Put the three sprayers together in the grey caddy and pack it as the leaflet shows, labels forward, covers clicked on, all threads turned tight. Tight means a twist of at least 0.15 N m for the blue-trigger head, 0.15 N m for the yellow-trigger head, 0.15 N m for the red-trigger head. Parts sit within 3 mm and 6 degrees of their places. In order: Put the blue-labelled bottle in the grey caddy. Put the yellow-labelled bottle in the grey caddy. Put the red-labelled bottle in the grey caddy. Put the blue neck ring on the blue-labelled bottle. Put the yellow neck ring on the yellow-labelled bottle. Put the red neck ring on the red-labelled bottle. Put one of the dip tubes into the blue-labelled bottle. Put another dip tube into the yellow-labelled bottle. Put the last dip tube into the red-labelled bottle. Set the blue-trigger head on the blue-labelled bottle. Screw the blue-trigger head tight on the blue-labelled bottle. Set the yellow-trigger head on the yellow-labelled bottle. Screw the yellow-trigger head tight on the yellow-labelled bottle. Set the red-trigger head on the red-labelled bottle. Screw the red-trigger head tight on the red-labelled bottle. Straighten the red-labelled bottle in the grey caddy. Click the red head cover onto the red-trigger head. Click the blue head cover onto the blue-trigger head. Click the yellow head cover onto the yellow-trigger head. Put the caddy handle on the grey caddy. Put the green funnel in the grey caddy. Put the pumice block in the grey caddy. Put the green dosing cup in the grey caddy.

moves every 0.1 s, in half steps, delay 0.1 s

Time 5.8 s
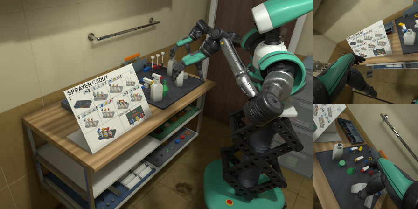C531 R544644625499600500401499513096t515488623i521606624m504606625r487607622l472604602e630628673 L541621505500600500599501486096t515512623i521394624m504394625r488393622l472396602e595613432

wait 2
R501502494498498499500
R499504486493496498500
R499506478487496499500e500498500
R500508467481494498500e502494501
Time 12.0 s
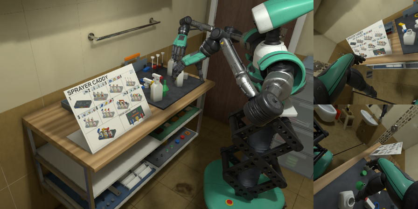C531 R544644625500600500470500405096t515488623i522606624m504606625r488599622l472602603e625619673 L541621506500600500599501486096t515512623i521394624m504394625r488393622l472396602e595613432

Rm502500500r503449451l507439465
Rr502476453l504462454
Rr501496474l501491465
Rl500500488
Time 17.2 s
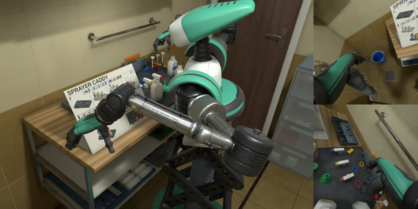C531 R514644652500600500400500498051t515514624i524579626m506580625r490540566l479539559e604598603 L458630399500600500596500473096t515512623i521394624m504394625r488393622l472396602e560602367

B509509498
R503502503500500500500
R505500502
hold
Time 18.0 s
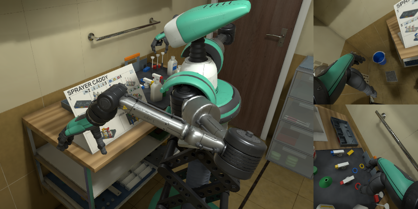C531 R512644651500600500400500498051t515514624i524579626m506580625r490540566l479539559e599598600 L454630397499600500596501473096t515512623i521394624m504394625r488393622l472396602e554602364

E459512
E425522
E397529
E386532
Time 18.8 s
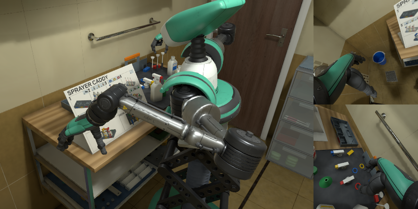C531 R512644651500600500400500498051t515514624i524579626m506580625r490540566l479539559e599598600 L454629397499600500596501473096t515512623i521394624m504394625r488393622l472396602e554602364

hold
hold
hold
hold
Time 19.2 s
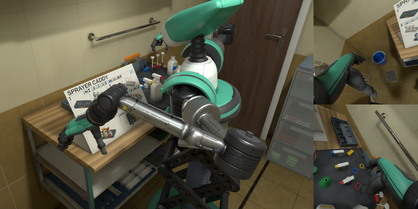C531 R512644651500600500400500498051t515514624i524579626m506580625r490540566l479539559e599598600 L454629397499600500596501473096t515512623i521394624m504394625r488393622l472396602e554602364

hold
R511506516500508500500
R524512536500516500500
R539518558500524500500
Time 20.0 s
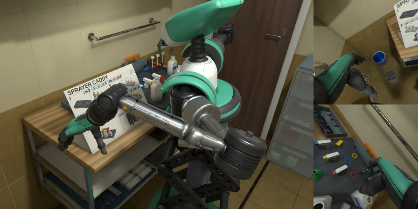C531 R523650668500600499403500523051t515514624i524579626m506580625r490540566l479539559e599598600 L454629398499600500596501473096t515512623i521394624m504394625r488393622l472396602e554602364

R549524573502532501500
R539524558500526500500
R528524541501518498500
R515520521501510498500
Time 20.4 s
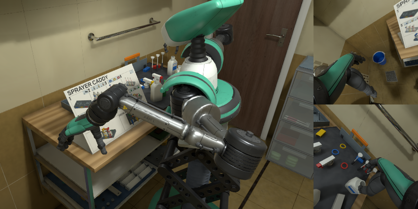C531 R532655681500600499409500542051t515514624i524579626m506580625r490540566l479539559e597599601 L454629398499600500596501473096t515512623i521394624m504394625r488393622l472396602e554602364

R505512508
R500506500
hold
hold
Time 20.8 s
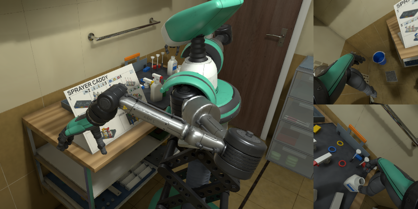C531 R533658683500600500411500545051t515514624i524579626m506580625r490540566l479539559e596600602 L454629397499600500596501473096t515512623i521394624m504394625r488393622l472396602e554602364

hold
hold
Re504518500
Re507530500
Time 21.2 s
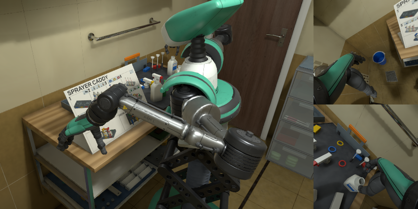C531 R533658683500600500411500545051t515514624i524579626m506580625r490540566l479539559e596600602 L454629397499600500596501473096t515512623i521394624m504394625r488393622l472396602e554602364

Re507536500
R500502500e506534499
Re502532501
Re500528500
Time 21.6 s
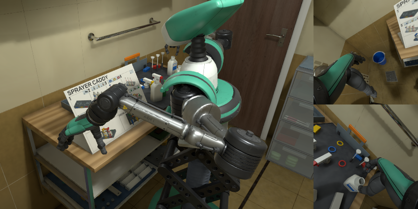C531 R533657683500600500411500545051t515514624i524579626m506580625r490540566l479539559e598607602 L454629397499600500596501473096t515512623i521394624m504394625r488393622l472396602e554602364

R498500499e500528500
Re501530498
R500500500e496534502
Re496530502
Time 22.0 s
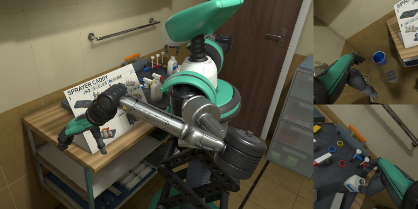C531 R533657683500600500411500545051t515514624i524579626m506580625r490540566l479539559e598613602 L454629397499600500596501473096t515512623i521394624m504394625r488393622l472396602e554602364

R500502500e494532501 Le498504499
R498498499e492532502
Re496522500
hold
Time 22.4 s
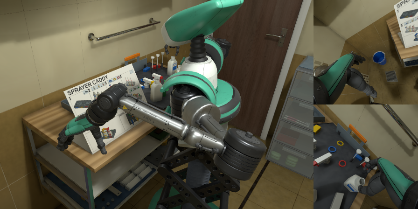C531 R533657683500600500411500545051t515514624i524579626m506580625r490540566l479539559e597620602 L454629397499600500596501473096t515512623i521394624m504394625r488393622l472396602e554603364

hold
hold
R500500500
R502502501
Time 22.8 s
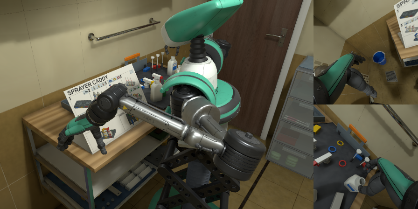C531 R533657683500600500411500545051t515514624i524579626m506580625r490540566l479539559e596621602 L454629397499600500596501473096t515512623i521394624m504394625r488393622l472396602e554603364

R505506503
R508510505
R508514505499500502500
R505510503
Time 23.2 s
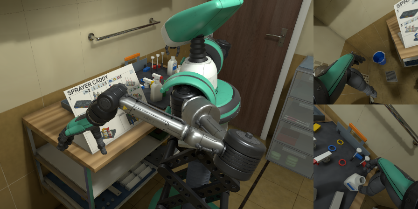C531 R534659684500600500411500545051t515514624i524579626m506580625r490540566l479539559e596621602 L454629397499600500596501473096t515512623i521394624m504394625r488393622l472396602e554603364

hold
hold
R502512501t500503500i500497500m500497500
R503524502t500505500i500495500m500495500
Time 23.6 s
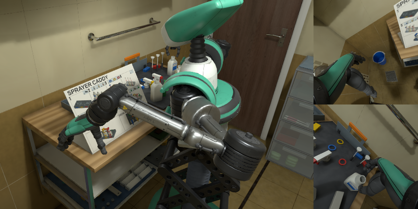C531 R535660684500600500410500545051t515514624i524579626m506580625r490540566l479539559e596621602 L454629397499600500596501473096t515512623i521394624m504394625r488393622l472396602e554603364

R503528502i500495500m500495500
R502524501t500504500i500494500m500495500
R500514500t500504500i500494500m500495500
Rt500504500i500494500m500495500
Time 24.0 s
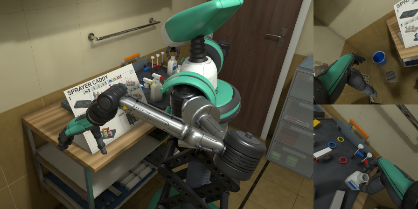C531 R535666685500600500410500545039t515519624i524572626m506574625r490540566l479539559e596622602 L454629398499600500596501473096t515512623i521394624m504394625r488393622l472396602e554603364

Rt500504500i500494500m500495500
Rt500504500i500494500m500495500
Rt500504500i500494500m500495500
Rt500504500i500494500m500495500
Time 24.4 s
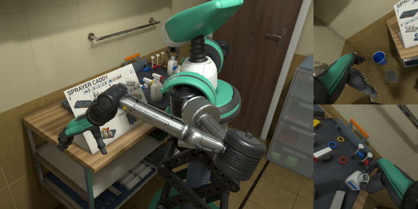C531 R535666684500600500411500545027t515524624i524565626m506567625r490540566l479539559e597622602 L454629397499600500596501473096t515512623i521394624m504394625r488393622l472396602e554603364

R500500500t500505500i500494500m500495500
Rt499500500i500499500m500495500
Rm500495500
R500498500t500508498i499494498m500498498r500500499
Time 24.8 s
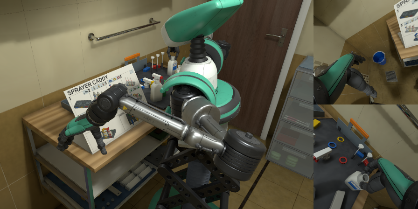C531 R535666684500600500411500545023t515524625i524562626m506562626r490540566l479539559e597622602 L454629397499600500596501473096t515512623i521394624m504394625r488393622l472396602e554603364

R500490500t501518496i499490497m500495497r500500497l500501498
R497478498t502520495i498490497m500494497l501500497
R489460488r500500497l501501497
R476450471i498490497m500493497r500500497l501501498
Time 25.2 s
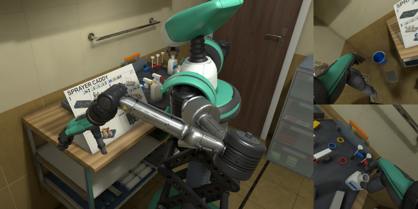C531 R535663684500600500411500545020t515527624i524561626m506562625r490540564l479539557e597621602 L454629398499600500596501473096t515512623i521394624m504394625r488393622l472396602e554603364

R456454446r500500497l500500498e515502491
R439462429t503518495m500492497r500500497l500500498e516506489
R429468420t503520494i498488496m500491496r500500497l500500498e513504491
R431472419498498499500t503523493i497487496m499490496l500501498e508498495
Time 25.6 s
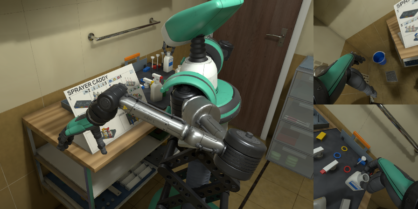C531 R525654672500600500411499545019t515527624i524560626m506562625r490540560l479540554e600622600 L454629397499600500596501473096t515512623i521394624m504394625r488393622l472396602e554603364

R431470419t503524492i497487495r500501497l500501498e504496498
R431472419l500501498e495496504
R429472420i497486495e491496506
R428476419r499501499l500501499
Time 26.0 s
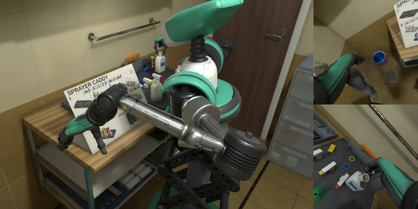C531 R510648655500600500410500544018t515528624i524560626m505561625r490541557l478541552e600621600 L454629397499600500596501473096t515512623i521394624m504394625r488393622l472396602e554603364

R426480418500498500500
R426486418
R424488422r500501499
R424492422
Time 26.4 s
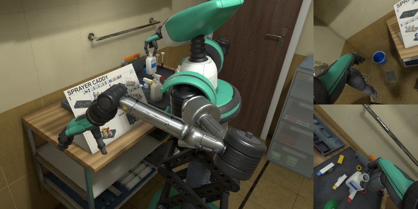C531 R495644638500600500410500543019t515528624i524561626m505562625r490542556l478542551e596618603 L454629397499600500596501473096t515512623i521394624m504394625r488393622l472396602e554603364

R424498422500498500500
R423502423
R420506424
R420510424
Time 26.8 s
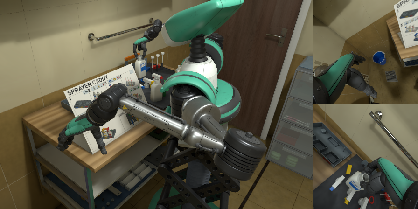C531 R479644621500600500409500542018t515528624i524561626m505562625r490543556l478542551e586614608 L454629397499600500596501473096t515512623i521394624m504394625r488393622l472396602e554603364

R421514427500498500500
R421514427
R422514425
R422514425501498503500e414476505 Le500500500
